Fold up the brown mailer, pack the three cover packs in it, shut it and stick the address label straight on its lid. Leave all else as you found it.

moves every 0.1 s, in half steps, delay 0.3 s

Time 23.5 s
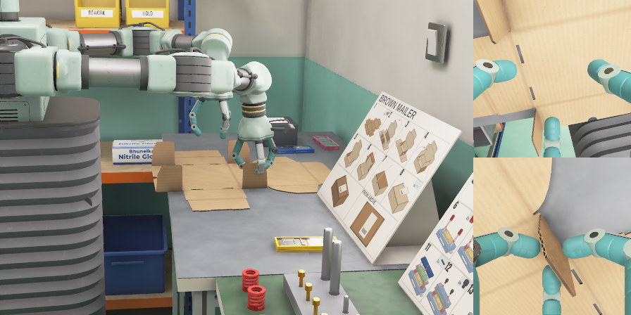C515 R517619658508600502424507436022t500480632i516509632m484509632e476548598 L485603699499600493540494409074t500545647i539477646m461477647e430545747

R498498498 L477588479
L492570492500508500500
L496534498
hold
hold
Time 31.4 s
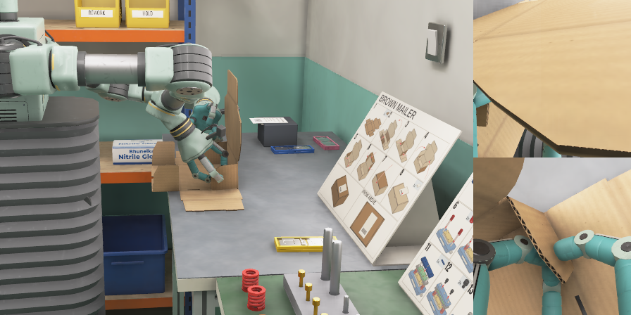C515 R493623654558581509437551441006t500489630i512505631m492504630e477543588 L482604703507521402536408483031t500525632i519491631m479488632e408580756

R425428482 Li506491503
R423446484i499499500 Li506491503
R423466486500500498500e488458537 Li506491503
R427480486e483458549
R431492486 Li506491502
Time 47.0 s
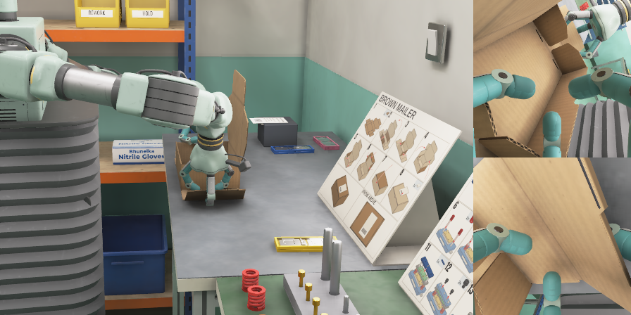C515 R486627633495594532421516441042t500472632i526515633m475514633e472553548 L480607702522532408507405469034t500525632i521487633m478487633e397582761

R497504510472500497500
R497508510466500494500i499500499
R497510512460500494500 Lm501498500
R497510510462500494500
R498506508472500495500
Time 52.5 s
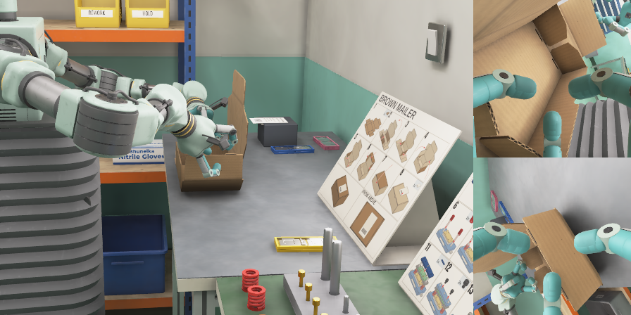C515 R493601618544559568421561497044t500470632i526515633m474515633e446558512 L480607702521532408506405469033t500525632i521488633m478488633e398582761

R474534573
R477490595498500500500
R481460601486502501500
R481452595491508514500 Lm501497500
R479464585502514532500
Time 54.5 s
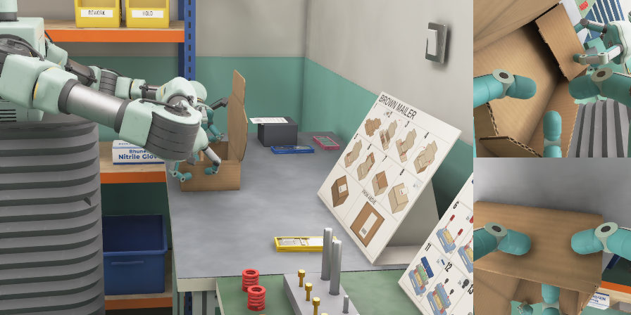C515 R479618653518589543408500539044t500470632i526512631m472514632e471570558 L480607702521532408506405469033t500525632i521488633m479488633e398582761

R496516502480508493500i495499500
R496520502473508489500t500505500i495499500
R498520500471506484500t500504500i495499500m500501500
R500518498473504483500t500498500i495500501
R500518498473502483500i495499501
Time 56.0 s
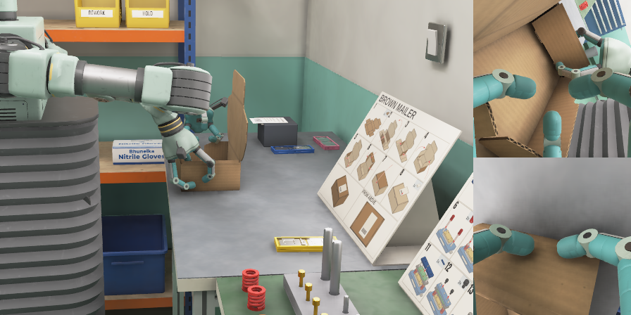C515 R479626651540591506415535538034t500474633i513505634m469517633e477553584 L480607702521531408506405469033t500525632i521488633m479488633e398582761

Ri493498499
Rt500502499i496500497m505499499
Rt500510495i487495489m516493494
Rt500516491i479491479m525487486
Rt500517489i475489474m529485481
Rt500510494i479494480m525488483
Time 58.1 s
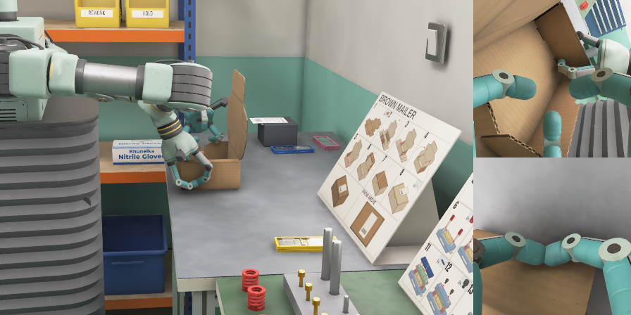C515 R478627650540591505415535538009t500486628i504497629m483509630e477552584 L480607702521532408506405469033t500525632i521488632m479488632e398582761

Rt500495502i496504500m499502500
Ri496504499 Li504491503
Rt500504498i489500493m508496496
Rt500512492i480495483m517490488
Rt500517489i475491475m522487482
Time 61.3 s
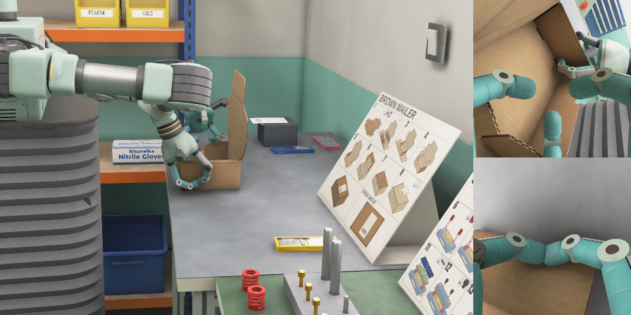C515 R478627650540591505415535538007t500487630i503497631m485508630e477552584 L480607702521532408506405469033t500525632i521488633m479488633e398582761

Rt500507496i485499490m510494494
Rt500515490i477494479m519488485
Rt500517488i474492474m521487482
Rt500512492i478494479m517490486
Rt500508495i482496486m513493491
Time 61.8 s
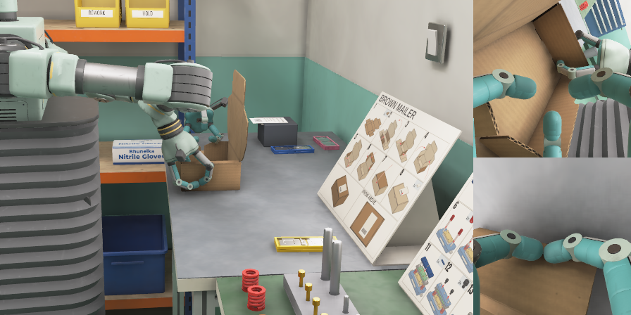C515 R479627650540591505415535538012t500483631i504498632m483511631e477552584 L480607702521532408506405469033t500525632i521488633m479488633e398582761

Rt500503497i487499491m508496495
Rt500499499i492503496m503499498
Rt500495502i496505500m498502501
Rt500496502i496506500m498501501
Ri495505499
Rt500507495i485499489m510494493
Rt500515490i477493479m519489485
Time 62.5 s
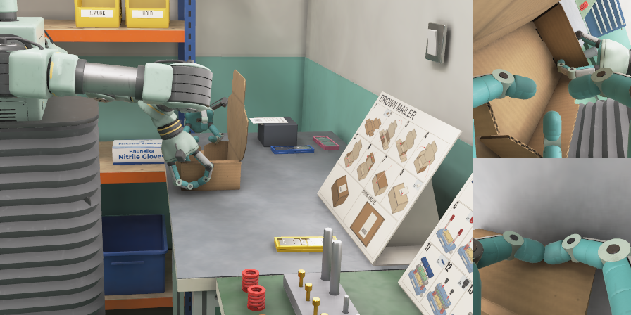C515 R479627650540591505415535538011t500483631i504498632m483510631e477552584 L480607702521532408506405469033t500525632i521488633m479488633e398582761

Rt500517489i474491474m521487482
Rt500512492i478493479m517490486
Rt500508495i482496486m513493491
Rt500503497i486499491m508496495 Li504491502
Rt500499500i491503496m503499499
Rt500495502i496505500m498502501
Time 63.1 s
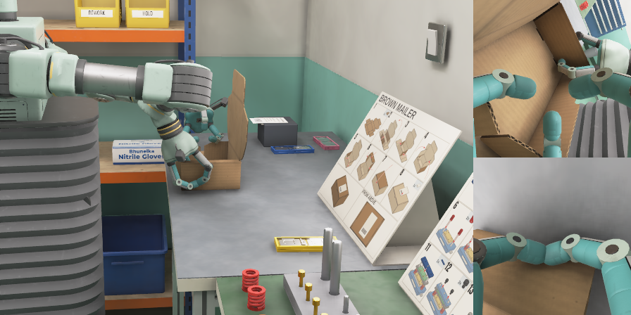C515 R478627650540591505415535538007t500487630i503497631m485508630e477552584 L480607702521532408506405469033t500525632i521488633m479488633e398582761

hold
hold
Rt500507495i485498489m510494493
Rt500515490i477493479m519489486
Rt500517488i474492473m521487482
Rt500513491i476493477m519490485
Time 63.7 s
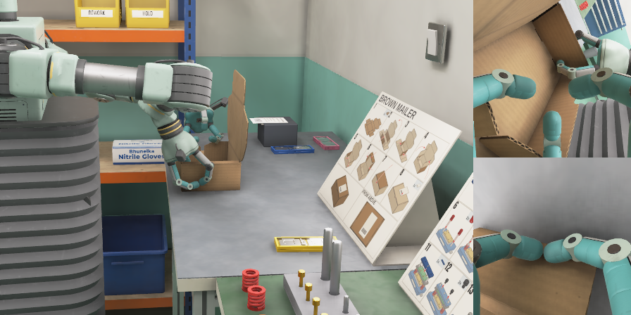C515 R479627650540591505415535538013t500482632i505498633m482511632e477552584 L480607702521532408506405469033t500525632i521488633m479488633e398582761

Rt500509493i480495483m514492489
Rt500505496i485498489m510495494
Rt500501499i489501494m505498498 Li503492503
Rt500496501i495505499m499501501
Rt500496501i496506499m498502501 Li503492502
hold
Rt500503499i490501494m505497497
Rt500511493i481495484m514491489
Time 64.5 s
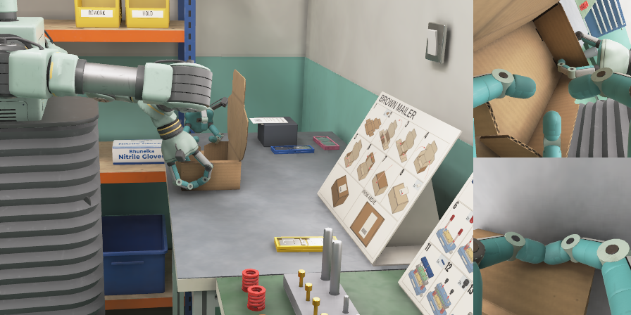C515 R478627650540591505415535538009t500485630i503497632m485509631e477552584 L480607702521532408506405469033t500525632i521488633m479488633e398582761

Rt500517489i474491474m521487482
hold
Rt500510493i480495482m515492489
Rt500505496i484498488m510495493 Li502492501
Rt500501498i489501493m505498497
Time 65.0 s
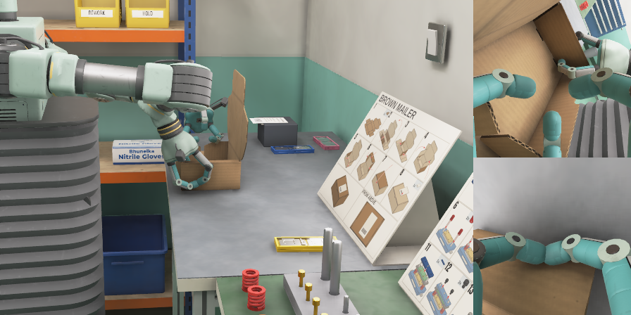C515 R478627650540591505415535538007t500486629i503497631m485508630e477552584 L480607702521532408506405469033t500525632i521488633m479488633e398582761

Rt500496501i494504499m500501501
Rt500495502i496505500m498502502
Rm498501501
Rt500503499i490501494m504497497
Rt500512493i481495484m514491489
Rt500518487i474491473m522487481 Li503492501
Rt500512491i477493478m518490486 Lm499496501
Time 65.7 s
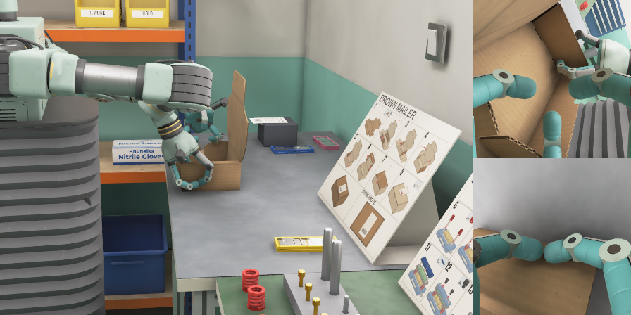C515 R479627650540591505415535538013t500482631i505498633m482511632e477552584 L480607702521532408506405469033t500525632i521488633m479488633e398582761

Rt500508494i482496485m513493491
Rt500503497i486499491m508496495
Rt500499500i491502496m503499499
Rt500496501i496505499m498502501
Rt500496501i496505499
hold
Rt500503498i490501494m505497497
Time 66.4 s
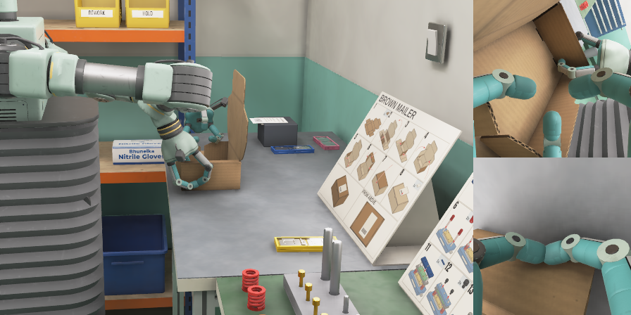C515 R478627650540591505415535538008t500486630i503497631m485508630e477552584 L480607702521532408506405469033t500525632i521488632m479488633e398582761

Rt500512493i481495484m515491490
Rt500518489i474491474m522487482
Rt500514491m519489484
Rt500510493i479495482m515492489
Rt500505495i484498488m510495493
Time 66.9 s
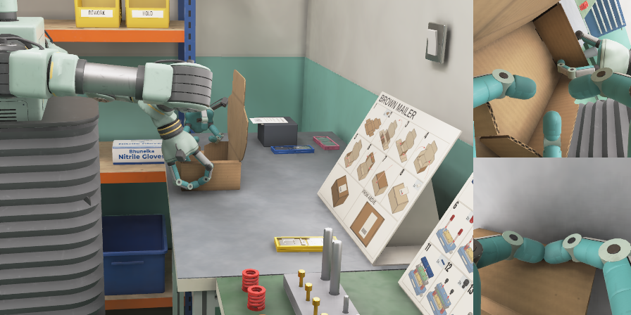C515 R478627650540591505415535538008t500486629i504497631m485509630e477552584 L480607702521532408506405469033t500525632i521488632m479488633e398582761

Rt500501498i489501493m505498497
Rt500497500i494504498m500501500 Lm500496501
Rt500496502i496505500m498502502 Li503492502
Rm498501501
Rt500501499i491502495m503498498
Rt500510494i482496485m513492491
Rt500516488i475492474m521488482
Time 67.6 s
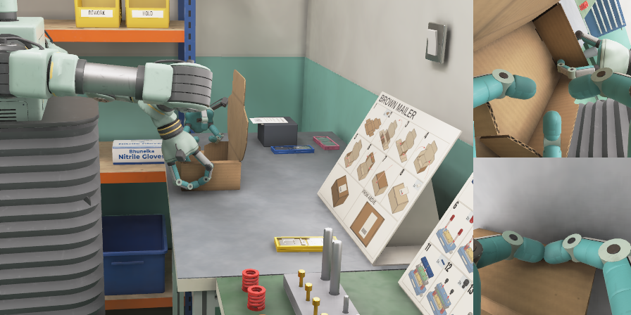C515 R479627650540591505415535538012t500483631i504498632m483510631e477552584 L480607702521532408506405469033t500525632i521488632m479488633e398582761

Rt500514490m520489483
Rt500510493i479495481m515492488
Rt500506496i484498488m511495493 Lm500496500
Rt500501498i488501493m506498497
Rt500497501i494504498m501501500
Rt500495502i496506500m498502502
Rm498501501
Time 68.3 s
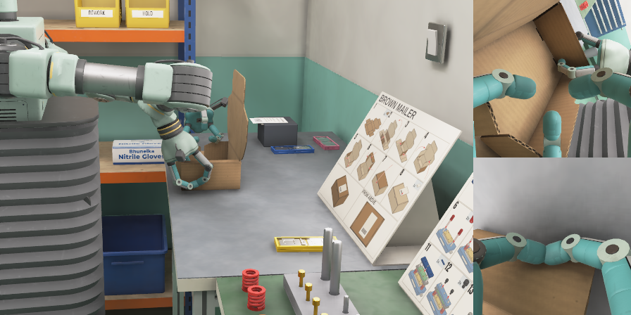C515 R478627650540591505415535538007t500487630i503497631m485508630e477552584 L480607702521532408506405469033t500525632i521488633m479488633e398582761

Rt500501499i491502495m503498498
Rt500510493i482496485m513492490
Rt500517488i475492474m521488482
Ri476492475
Rt500510494i479495482m516492489
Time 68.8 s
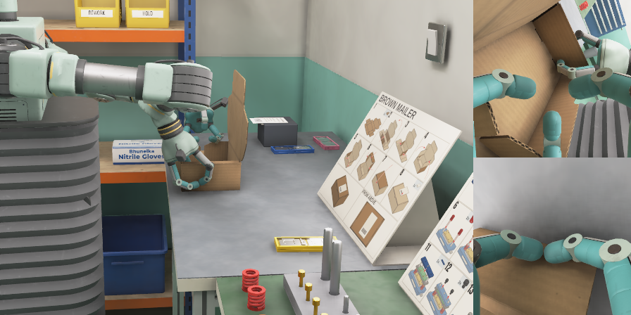C515 R479627650540591505415535538011t500483630i504498632m483510631e477552584 L480607702521532408506405469033t500525632i521488633m479488633e398582761

Rt500506496i484498488m511495493
Rt500501498i488501493m506498497
Rt500497501i494504498m501501500 Lm499496500
Rt500495502i496505500m498502502 Lm499496501
Rm498501501
Rt500502499i490501494m505497497 Li502492502
Rt500512493i481495483m515491489
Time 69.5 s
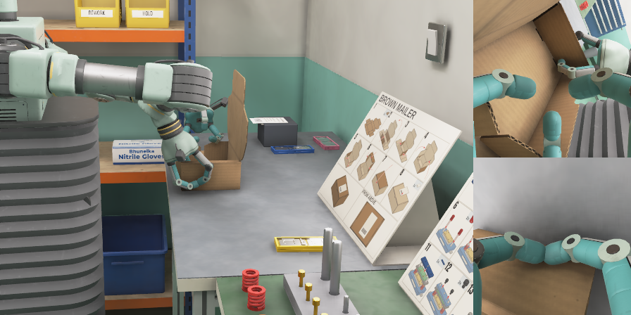C515 R479627650540591505415535538010t500484630i504498632m484510631e477552584 L480607702521532408506405469033t500525632i521488633m479488632e398582761

Rt500517488i475492474m521487482
Rt500513490i476493476m519490484
Rt500509494i480495483m514492490
Rt500505496i484499489m510495494
Rt500500499i489502494m505498498
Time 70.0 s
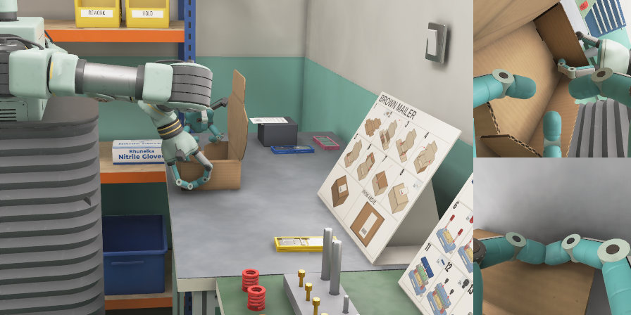C515 R478627650540591505415535538007t500487630i503497631m485508630e477552584 L480607702521532408506405469033t500525632i521488633m479488633e398582761

Rt500496501i495505499m499501501
Rt500495501i496506499m498502501
Ri496505499
Rt500504498i489501493m505497496
Rt500512493i480495483m515491489
Rt500518489i474491474m521487482 Lt500499501i500495502m501498501
Rt500513491i476492476m519489485 L496504498t500495500i496501500m504502500
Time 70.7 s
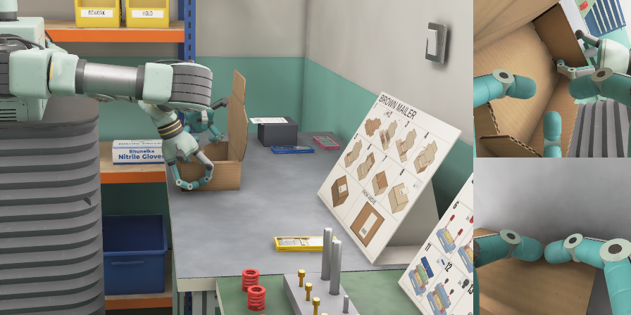C515 R479627650540591505415535538012t500482630i505498632m483510631e477552584 L481607702521532408506405469033t500525632i521488633m479488633e398582761

Rt500509494i480495483m515492490 L494492496t500495500i496502500
Rt500505496i484498489m510495494 L484474495498482502500t500496500i494502499m505502499
Rt500501499i489501494m505498498 L470456492500458502500t500497500i495502499m505502499
Rt500496501i495504499m500501501 L460448492502442506500t500497500i495503500m504503500
Rt500495501i496505499m499502501 L465454488503444514500t500497500i496503500m504502500
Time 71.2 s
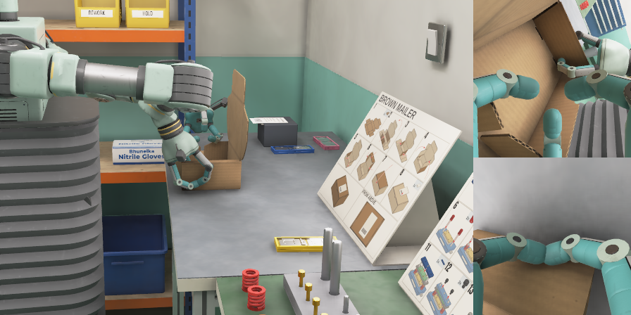C515 R479627651540591506415535538007t500487630i503497631m485508630e477552584 L480607702521532408507405469026t500520632i518490633m482489633e398582761

L475466487505452524500t500496500i496502500m504502500e454432536
Rt500504498i490499493m507496496 L485476485506456530500t500496500i495503500m504502500e482416531
Rt500513493i482492483m517490488 L491482487508460536500t500496500m504502500e503416524
Rt500517489i478489475m522486481 L491484487508464538500t500496500i496503500m504503500
Rt500513491m522488482 L491486485508464542500t500496500i495503500m504503500
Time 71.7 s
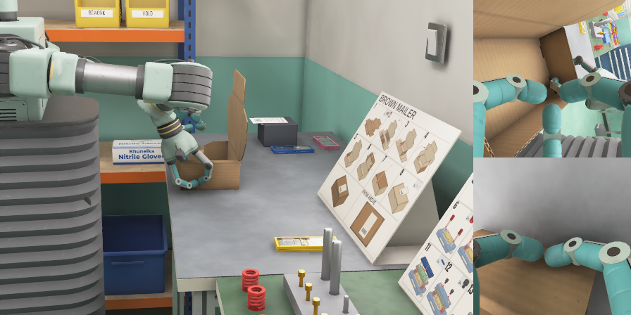C515 R478627651540591506415536538012t500482631i502501632m482511632e477552584 L475599700551539423529408472013t500516633i512493633m488493632e379574770

Rt500509493i482494482m518491487 L493488484509458551500t500495500m504503500
Rt500505496i487497488m513494492 L497490480511452561500t500495500i496502500m504502500
Rt500501499i491501494m508497496 L503492478511448565500t500495500m504502500
Rt500496501i497504498m503500499 L505494474509446565500t500499499i497502498m503501498
Rt500495502i498505500m501501500 L508496470507444564500t500497497i494503496m505503496
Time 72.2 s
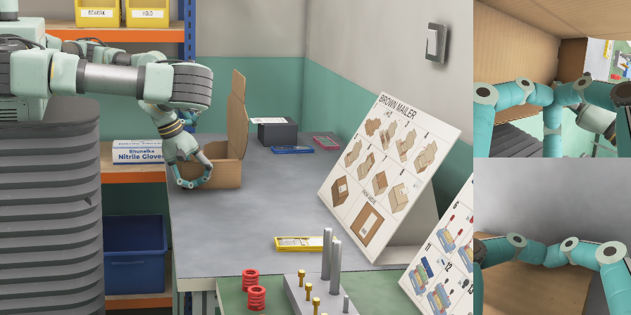C515 R478627651540591506415535538007t500487629i501498631m482508631e477552584 L473597698554562443564426480001t500509633i506497634m492496633e383560773

L508496464505440562500t500497497m505503496
Rt500502499i493500495m506497497 L512500459501436558500
Rt500511493i484494485m515491489 L517502451499434552500
Rt500518488i478489475m522486481 L525508443498430546500
Rt500514490m522488482 L531512436498428544500
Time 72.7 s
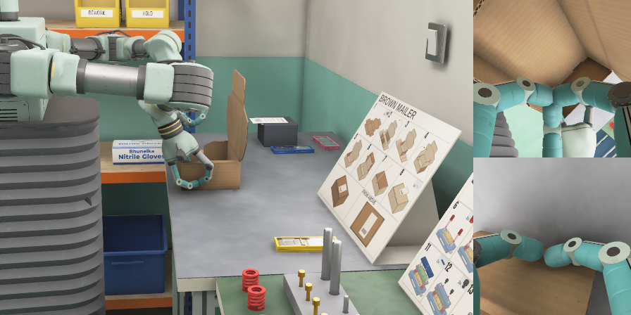C515 R479627651540591506415535538011t500482631i501500632m482511632e477552584 L474597693535587467594467513000t500508633i506497634m493496633e405554766

Rt500509494i482494483m518491488 L542522426500428544500i495503496
Rt500505496i487497489m513494492 L551528417502434542500m504502497
Rt500500499i491500494m508497496 L555536411504446538500
Rt500496501i497504499m503500500 L553536409506458530500i496503497
Rt500495502i498505500m501501500 L543532408505474518500t500497498
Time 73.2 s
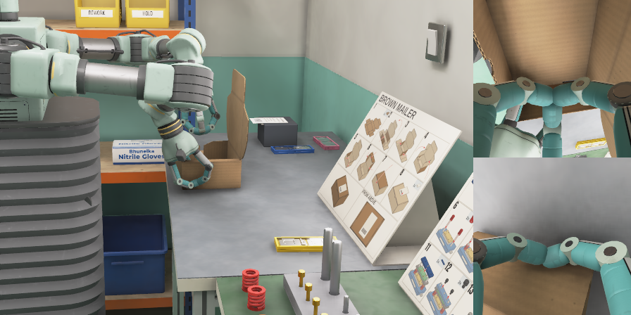C515 R479627651540591506415535538007t500487629i500498630m482509631e477552584 L481601679515597479578501562000t500508633i506497634m493496633e427552749

L529526415
Rt500502499i493500495m506497497 L515524443
Rt500511493i484493485m515491489 L505526474m503502497
Rt500518488i478489475m523486481 L500528496
Rt500514490i479491476m522488482 L498526502
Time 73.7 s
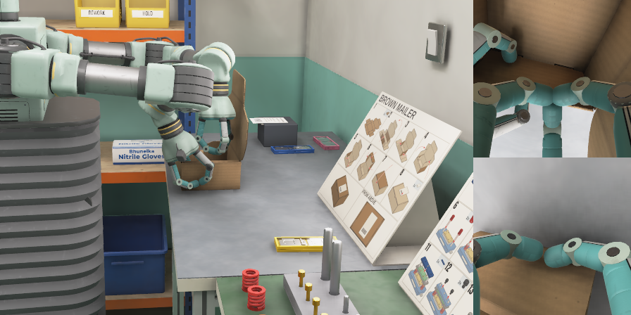C515 R479627651540591506415535538011t500483631i501500631m482511632e477552584 L491610659502599485559511580000t500508633i506497634m493496633e446555722

Rt500509494i482494483m518490487 L496530502500500500500i496502497
Rt500505497i487496489m513493492 L498536502
Rt500500499i491499494m508496496 L498540502
Rt500496501i496503498m503499499 L496542502t500498499
Rt500495502i498504500m501500500 L496542504m502503503
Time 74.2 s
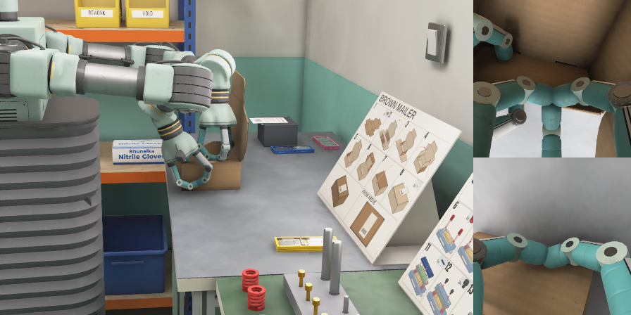C515 R478627650540591505415535538007t500487629i500498631m482510631e477553584 L491613658503599484559511580000t500508632i507498633m494496629e445558722

Ri498504499m501499499 L494542504t500498499
Rt500502499i493500495m506496496
Rt500511493i484493485m516490488
Rt500517488i478489475m523486479 Lm498501510
Li495500497
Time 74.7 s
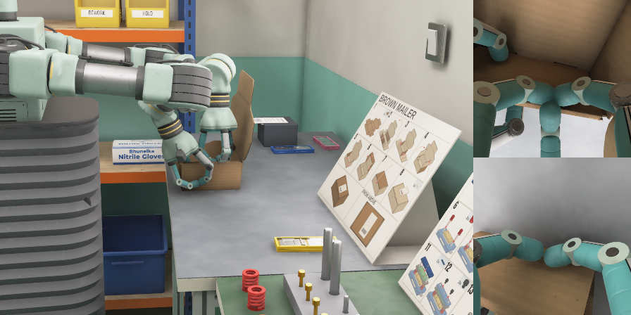C515 R479627650540591506415535538011t500483631i501500632m481512633e477552584 L492615657504599484560511580000t500509633i507498634m499498621e446559721

Rt500509493i483493482m518490485
Rt500505496i487496488m514492490
R502494502t500501499i492499494m509495495
Rt500497501i497502498m503499498
R502494504500498500500t500495502i498504500m501500499 Li496500497
hold
Rt500501500i495500497m504497497
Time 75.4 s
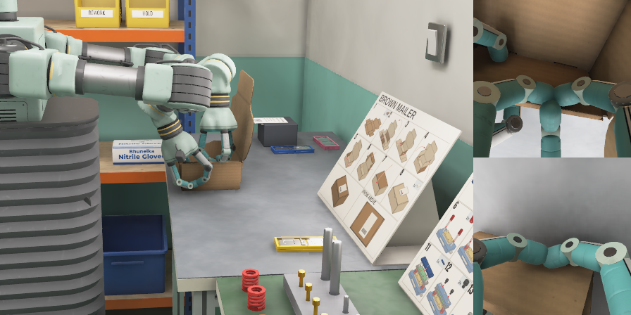C515 R478627650540591506415535538007t500487629i500499631m482510632e477552584 L492615657504599484560511580000t500509633i507498634m499498621e446559721

Rt500505498i491497493m508495495
Rm507495496 Lm498501511
Ri491498494 Lt500498498
Rt500499501i495500497m502498498
Rt500498501i496501498m501499499
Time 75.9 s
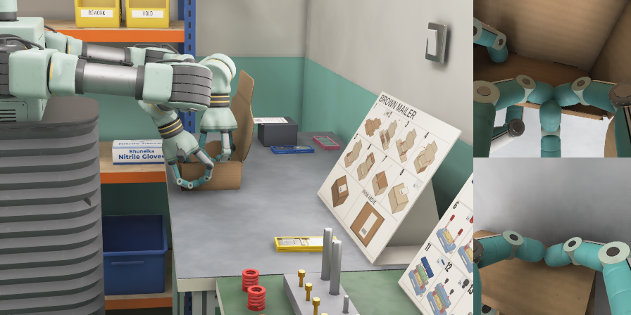C515 R479626651540591506414535537009t500485630i502500632m482511632e477552584 L492615657504599484560511580000t500509633i507498633m499498621e446559721

L491532510
Rt500500501i496500498
Rt500503499i493498496m505497497
Ri492498495
Rt500503499
Rt500499500i496500498m501499499
Rt500499501
hold
Rt500501500m502498499
Rt500504498i493497495m505497497
Ri492497495
Rt500503499i493498496
Rt500500501i496499498m501499499
hold
hold
Rt500501499m502498499 Li495500497
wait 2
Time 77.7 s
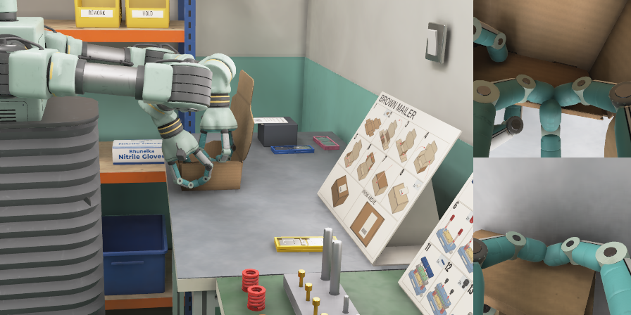C515 R479626651540591506414535537009t500486632i501499633m482511632e477552584 L492615657504599484560511580000t500509633i508499634m500498621e446559721

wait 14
L491522510
L491510510
L491502512m498500510
L491494512t500497498
L493492512
L495494512i493501495
Rm502499499 L496502508t500496497
L496510504
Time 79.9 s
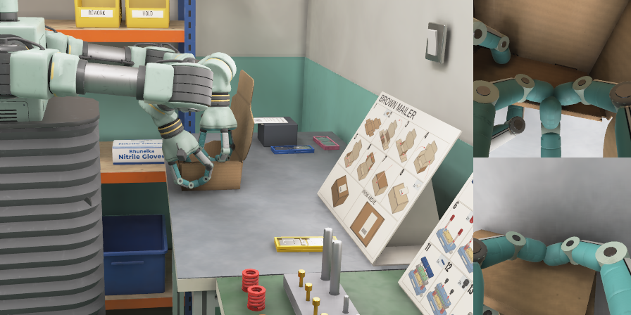C515 R479626651540591506414535537009t500486632i501499633m482510632e477552584 L491614658502599485559511580000t500510634i509497636m501499624e445558722

L496518500t500495497
L496524500
L496528502
L496530502
L496532502
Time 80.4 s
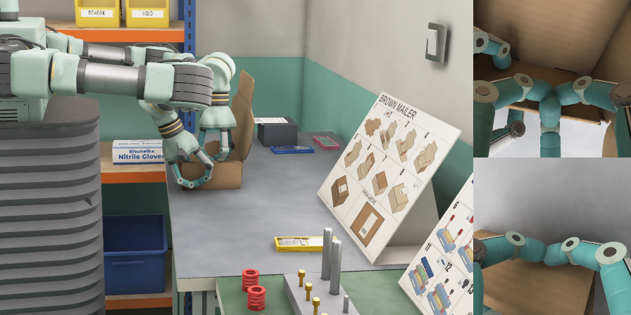C515 R479626651540591506414535537008t500486632i501499633m482510632e477552584 L491615659503599484559511580000t500510634i510497636m502499624e445559723

L496532502
L496532502
L494532502
Li493502495
hold
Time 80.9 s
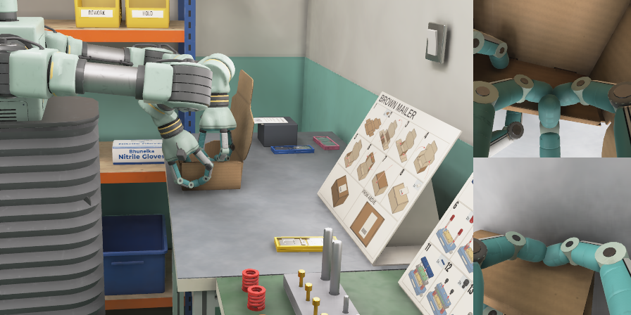C515 R479626651540591506414535537009t500486632i500499633m481511632e477552584 L492615659504599483560511580000t500509633i509497635m504499622e445560723

L494530502i493502495
R500498498
hold
hold
hold
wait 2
